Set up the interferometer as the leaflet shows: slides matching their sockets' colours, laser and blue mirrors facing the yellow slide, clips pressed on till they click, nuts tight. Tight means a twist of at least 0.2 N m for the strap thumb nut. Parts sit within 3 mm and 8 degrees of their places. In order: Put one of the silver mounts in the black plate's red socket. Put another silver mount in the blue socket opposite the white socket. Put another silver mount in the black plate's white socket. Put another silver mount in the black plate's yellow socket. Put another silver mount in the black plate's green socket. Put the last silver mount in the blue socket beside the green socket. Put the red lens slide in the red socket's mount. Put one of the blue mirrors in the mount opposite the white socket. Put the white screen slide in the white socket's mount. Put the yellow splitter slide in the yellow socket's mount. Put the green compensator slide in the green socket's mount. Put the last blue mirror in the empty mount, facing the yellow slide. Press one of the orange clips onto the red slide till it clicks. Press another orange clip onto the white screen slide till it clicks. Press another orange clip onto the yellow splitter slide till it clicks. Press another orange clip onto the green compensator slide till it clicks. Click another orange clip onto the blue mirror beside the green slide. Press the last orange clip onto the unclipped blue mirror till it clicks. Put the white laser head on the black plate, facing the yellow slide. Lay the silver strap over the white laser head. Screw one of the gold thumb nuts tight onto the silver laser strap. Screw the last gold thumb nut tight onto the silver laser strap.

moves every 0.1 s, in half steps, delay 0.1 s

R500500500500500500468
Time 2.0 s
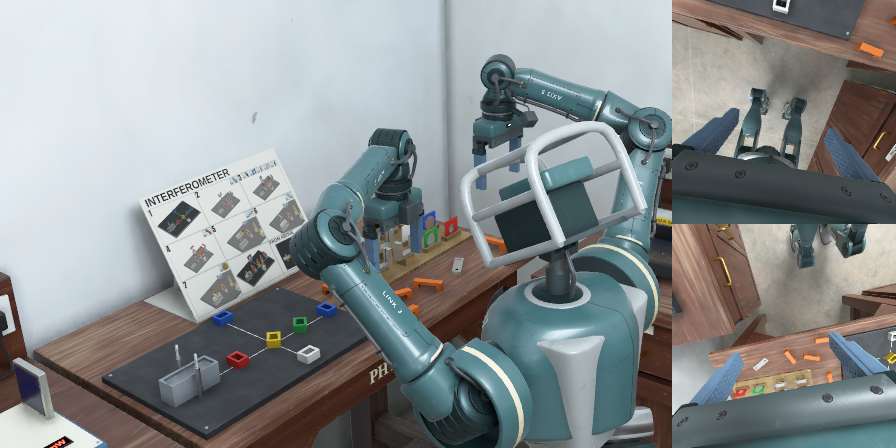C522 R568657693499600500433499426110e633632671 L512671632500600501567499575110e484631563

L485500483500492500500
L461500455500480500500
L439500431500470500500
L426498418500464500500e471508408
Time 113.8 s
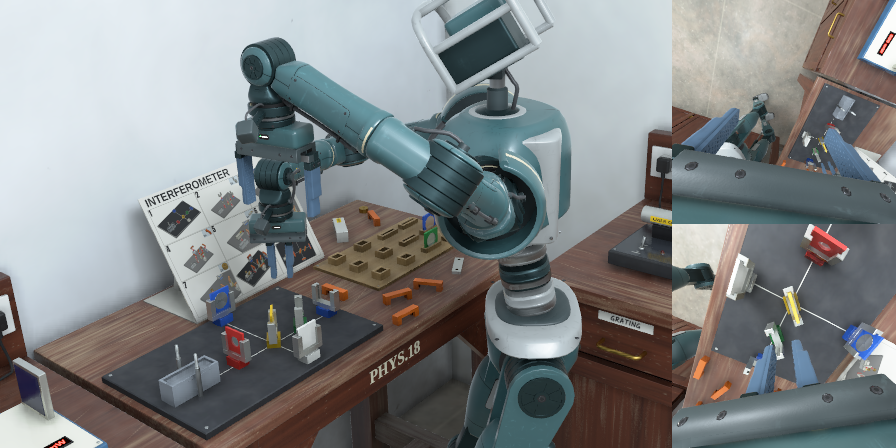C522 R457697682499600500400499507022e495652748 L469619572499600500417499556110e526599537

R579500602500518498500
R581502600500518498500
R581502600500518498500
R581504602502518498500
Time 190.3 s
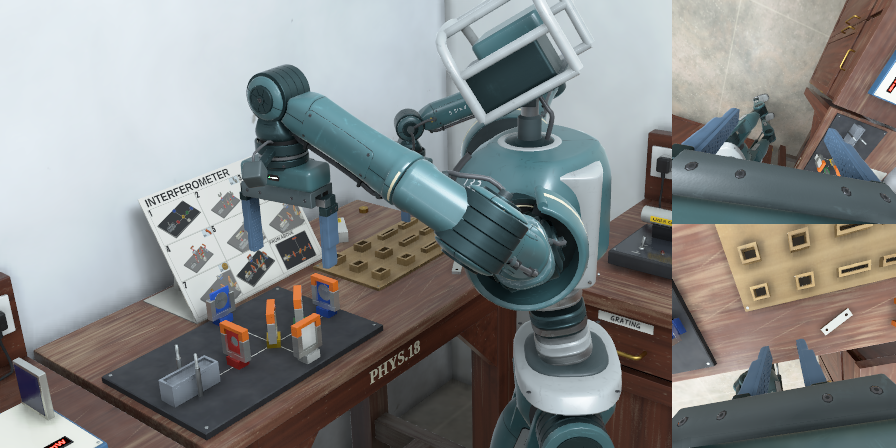C522 R528696744499600499567501574033e598620740 L475619528499600500417499556110e532599493

R590524577e549478468
R589532575
R587536573
R585542573
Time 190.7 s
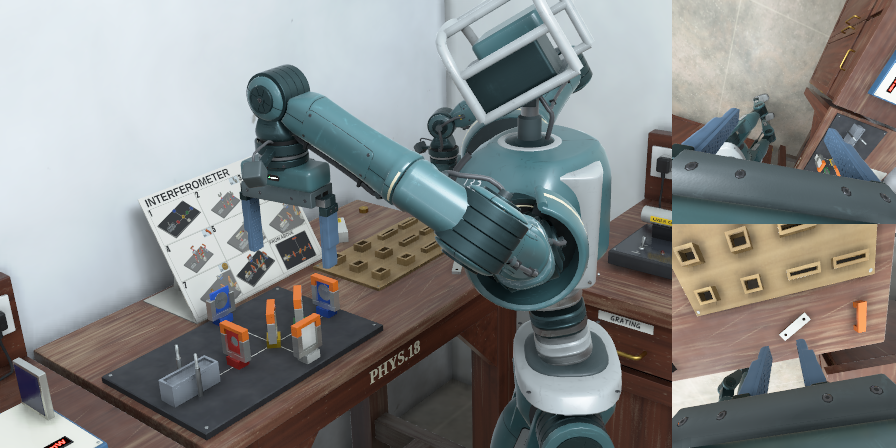C522 R548702760499600499567501574033e609614733 L475619528499600500417499556110e532599493

R585548571
R583556568e510524501
R577560564500498500500e506532506
R564560555e497534512
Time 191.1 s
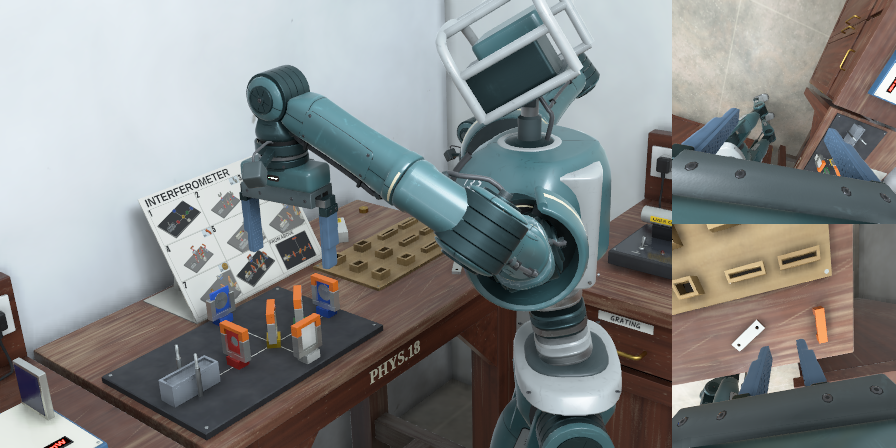C522 R567714775499600499567502574033e613616731 L475619528499600500417499556110e532599493

R553560544e489530515
R536554529e489528513
R521542518e489522511
R509524509e493516508
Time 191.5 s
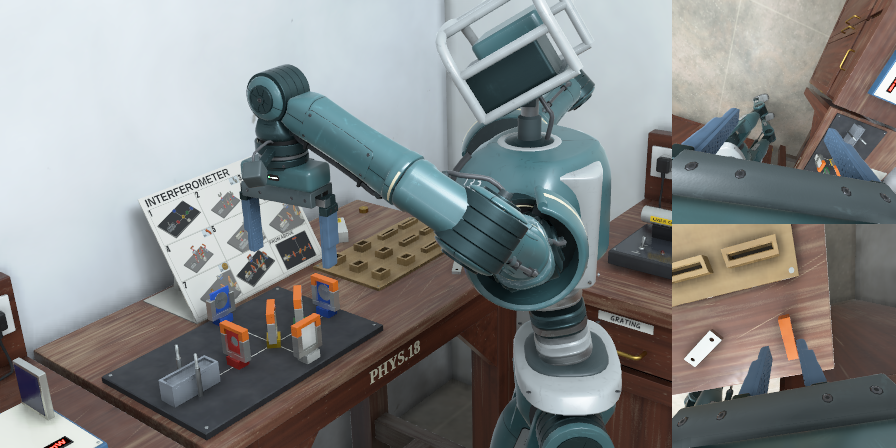C522 R577726783499600499567502575033e611624734 L475619528499600500417499556110e532599493

hold
hold
hold
hold
R500516500
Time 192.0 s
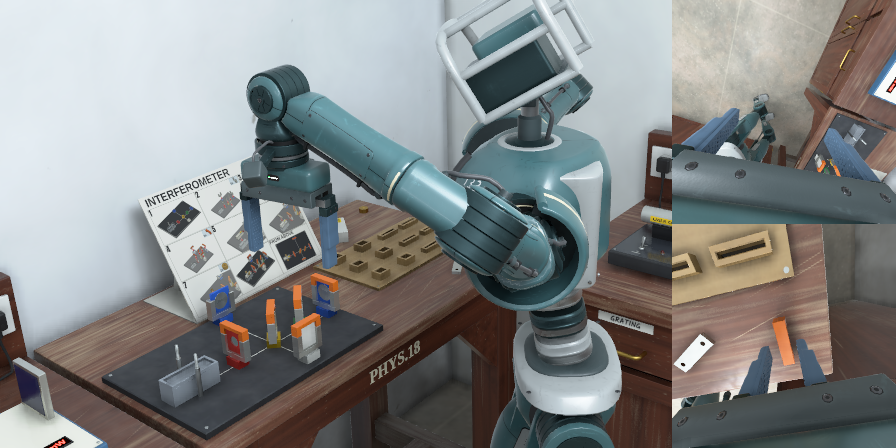C522 R578728784499600499567502575033e611626735 L475619528499600500417499556110e532599493

R500532500502502500500
R498534502
R500526502
R500514500
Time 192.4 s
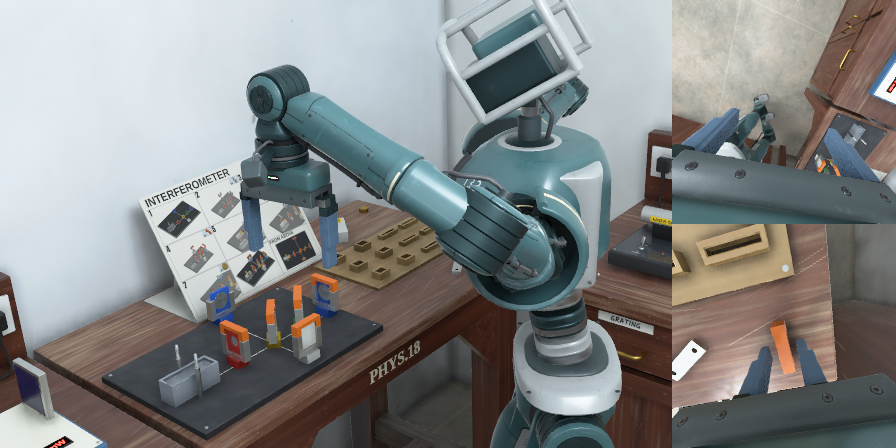C522 R578733784499600500567501574033e608628737 L475619528499600500417499556110e532599493

hold
hold
R500500500500500500467
hold
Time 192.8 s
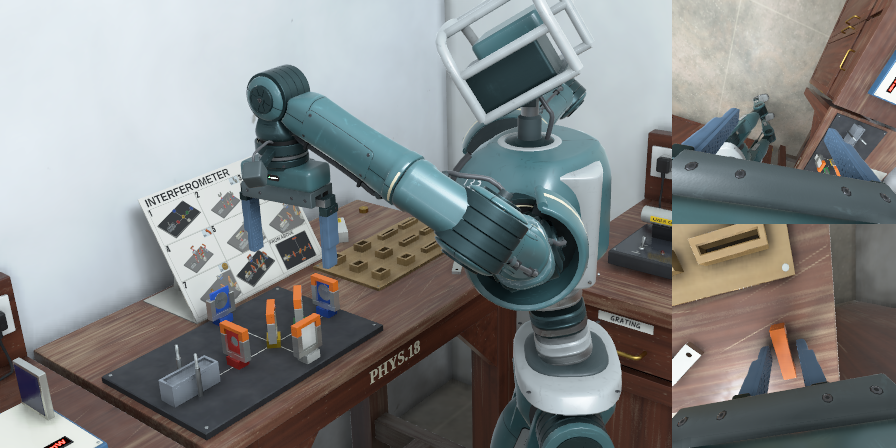C522 R578735784499600500567501574033e608628737 L475619528499600500417499556110e532599493

hold
hold
hold
hold
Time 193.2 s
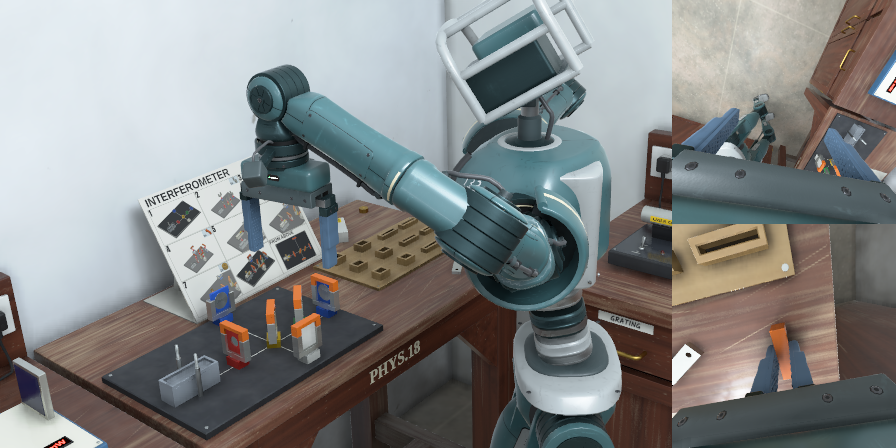C522 R578735784499600500567501574015e608628737 L475619528499600500417499556110e532599493

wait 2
R500480500
R500458500
R500440500
R500436498e526476480
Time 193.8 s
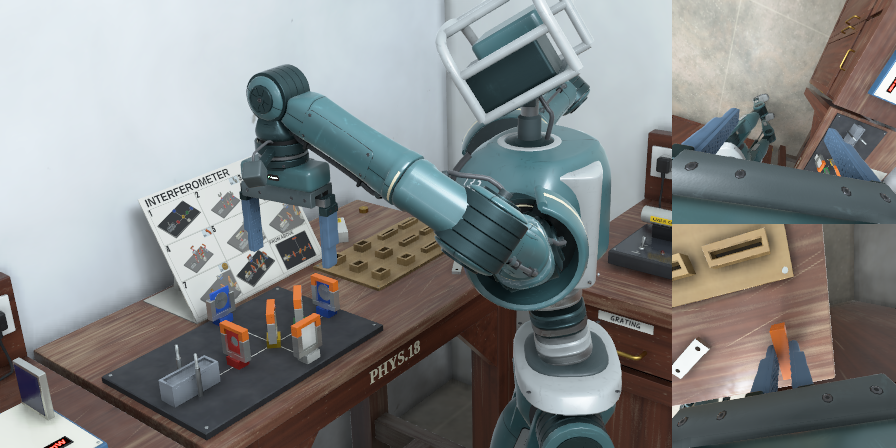C522 R578729784499600500567501574015e609626736 L475619528499600500417499556110e532599493

R500458498
R500486500500500500500
hold
hold
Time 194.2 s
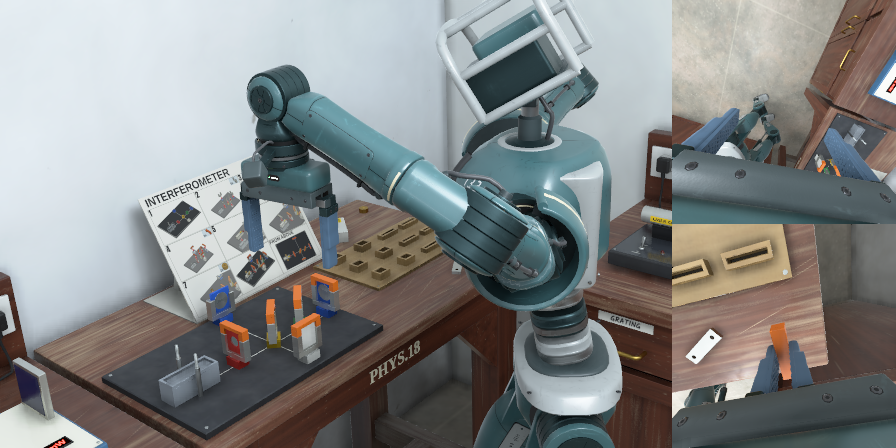C522 R578721784499600500567501574015e613622733 L475619528499600500417499556110e532599493

B501500500
B508496500
B521490500
B535484500
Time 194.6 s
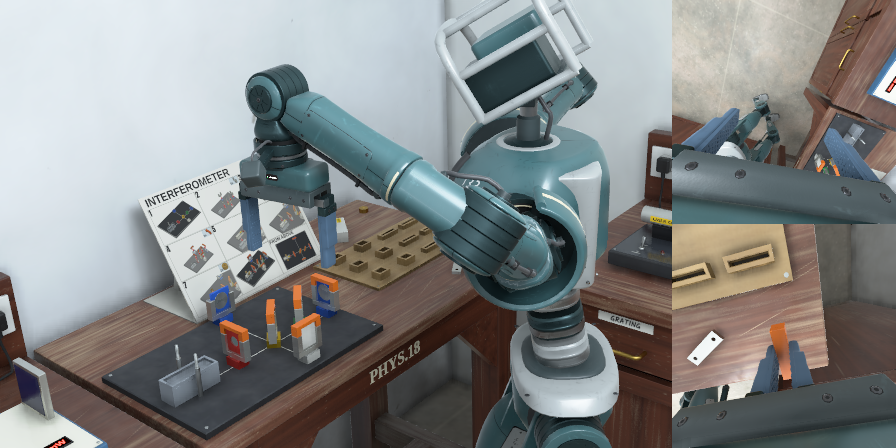C522 R576721785499600500567501574015e612622734 L474619528499600500417499556110e531599494

B545480500
R496502502 B550478500
B548479500
B541482499
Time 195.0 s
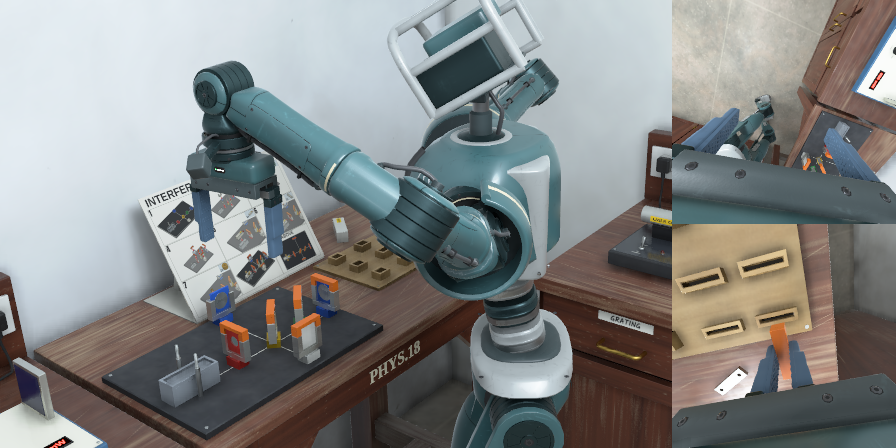C522 R557722796499600500567501574015e595623744 L454619540499600500417499556110e514599504

B530487499
B516493500
hold
hold
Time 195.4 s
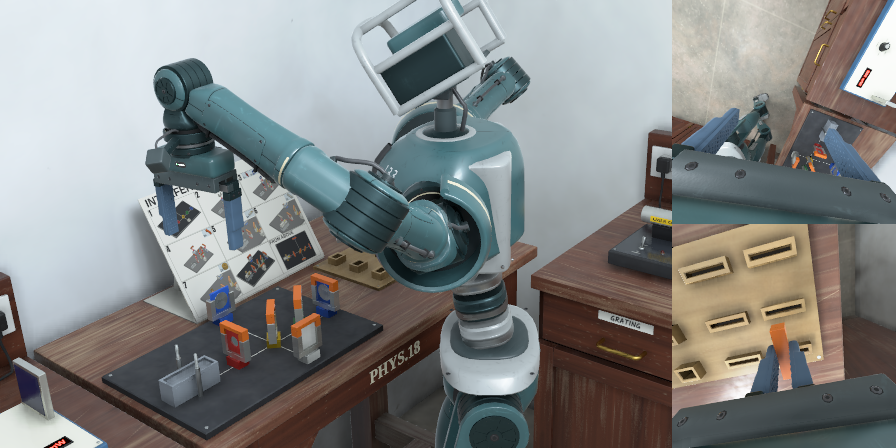C522 R546722802499600500567501574015e582623751 L443619547500600500417500556110e501599512

hold
hold
hold
hold
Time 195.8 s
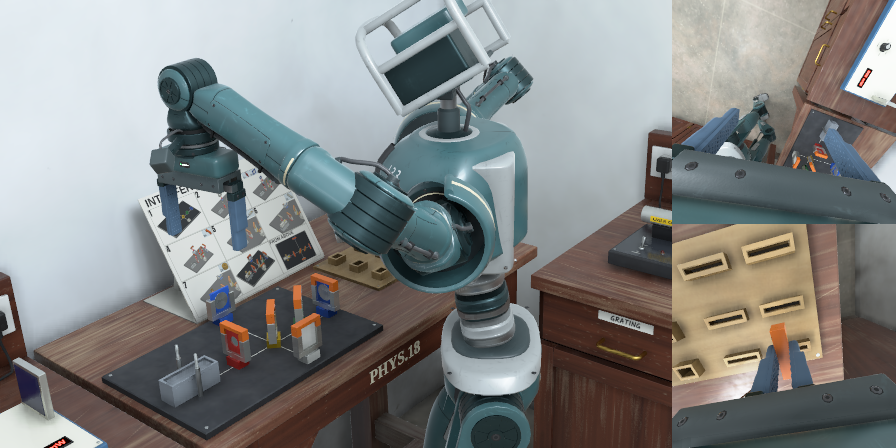C522 R547722802499600500567501574015e582623751 L444619546499600500417499556110e501599511

hold
hold
R496496498500498500500
R479480482500490500500
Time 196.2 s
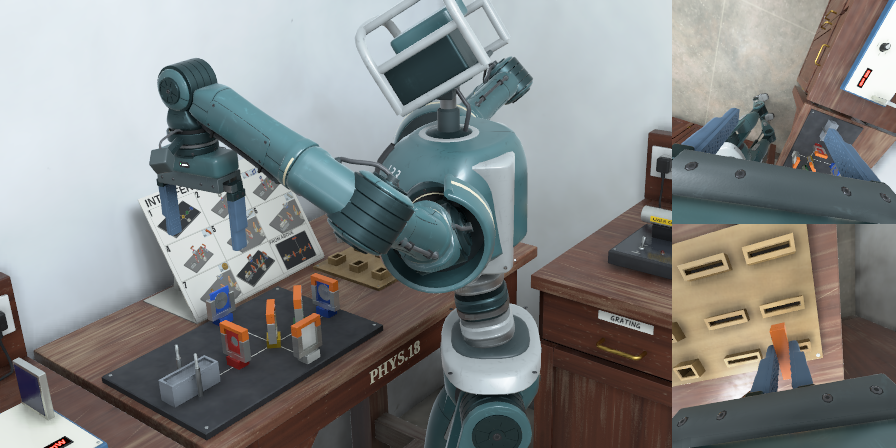C522 R547722802499600500567501574015e582623751 L444619546499600500417499556110e501599511

R459460465500482500500
R436452447500476500500
R423454434500470500500
R413470427498468500500e490488503
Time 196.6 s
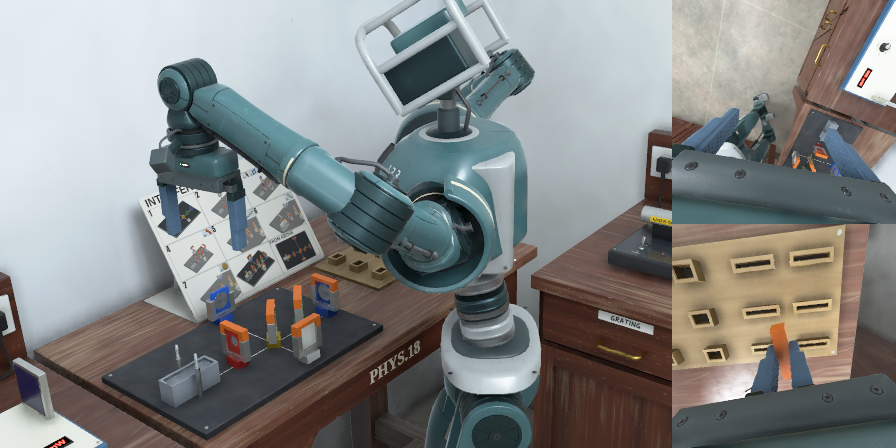C522 R536713793499600501555500583015e583618749 L444619546499600500417499556110e501599511

R410486423498468500500e479502514
R406494423500468500500e470510522
R408496421500468500500
R408496421498468502500
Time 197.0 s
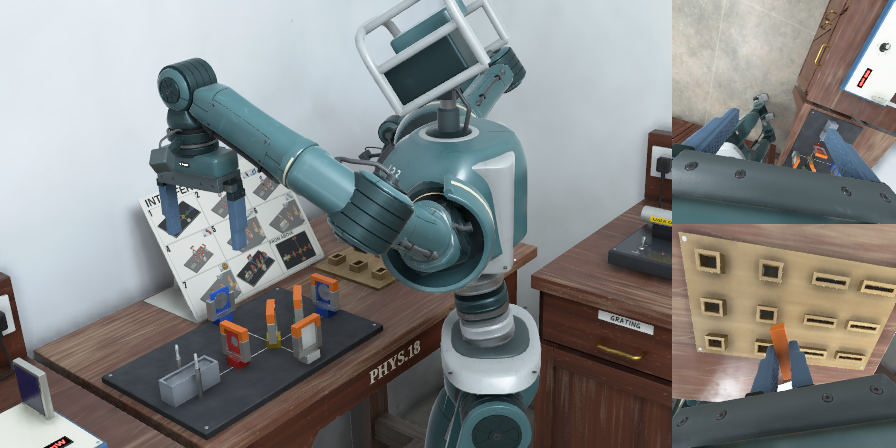C522 R516710777500600501534500594015e578617752 L444619546499600500417499556110e501599511

R408496423498468502500
R408496423500468500500
R408496421500468500500
R408496421500468500500
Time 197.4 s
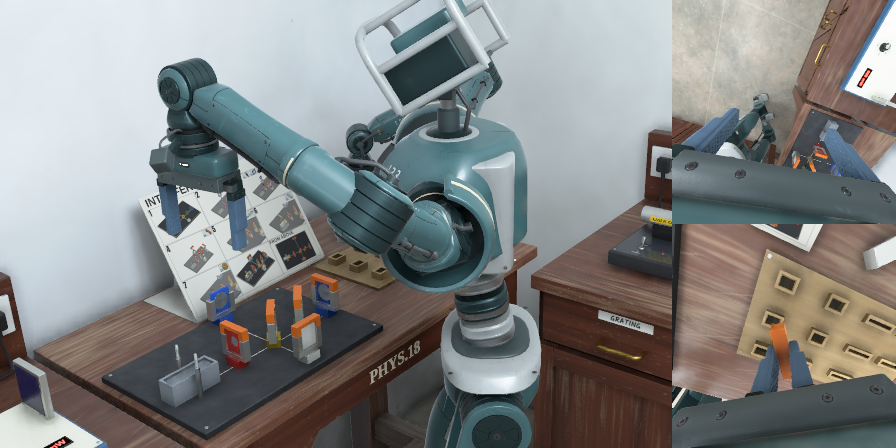C522 R496708760499600500510500600015e567622759 L444619546499600500417499556110e501599511

R408496423500468500500
R408496423500468500500
R408494423498468502500
R408494423498468502500
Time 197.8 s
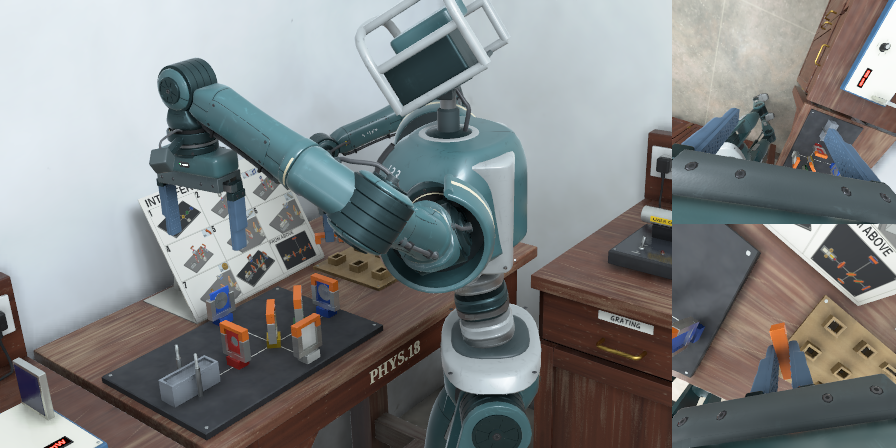C522 R475707744500600500485500599015e548634765 L444619546499600500417499556110e501599511

R408496423500468500500
R408496423502468500500e383548479
R406494423500468502500
R408494423500468502500
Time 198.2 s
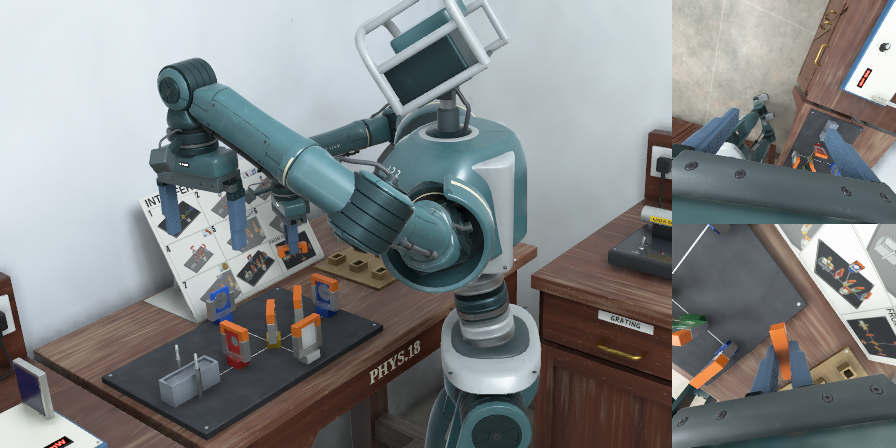C522 R457706729500600500464500593015e524647764 L444619546499600500417499556110e501599511

R410496423500468500500
R410498423500468500500
R410500423500470502500
R419506432500472502500
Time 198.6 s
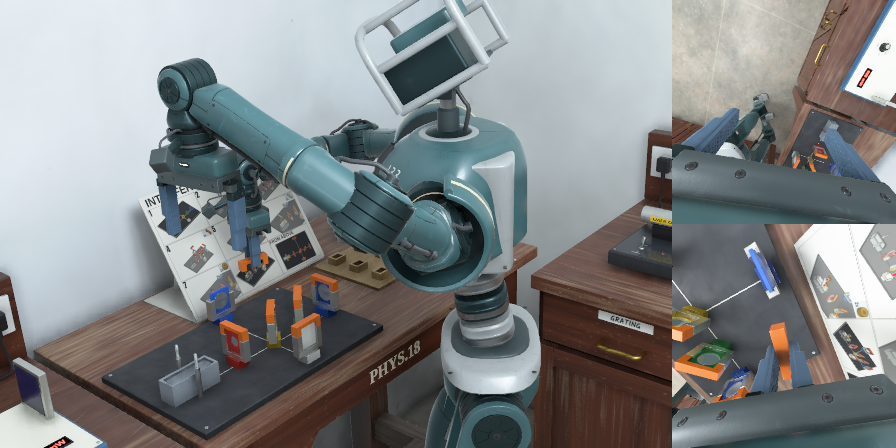C522 R434705711500600500440500580015e500653754 L444619546499600500417499556110e501599511

R430510443500476502500
R447512456500480502500
R462512467500486502500
R479506482
